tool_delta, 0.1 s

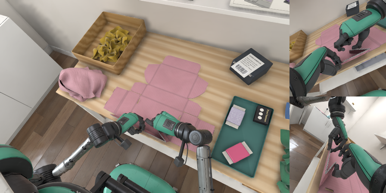R -92 713 213, -38 90 23, -77 -44 46, 17, tips 16 25 106, 17 70 107, 6 44 69, -10 41 62, -21 40 56. L -160 717 208, 22 97 -10, -47 1 -88, 0, tips 16 -42 122, 22 -55 124, 7 -56 124, -10 -43 56, -22 -42 51. Base. Camera 776, -17 88 45, 98 19 0

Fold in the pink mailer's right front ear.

R491507470497501500506t501495501i500503501m500500505r500500503l500500502 L499501504499500500500t504468481i498514494m498516491r500500500l500500500 B500500500
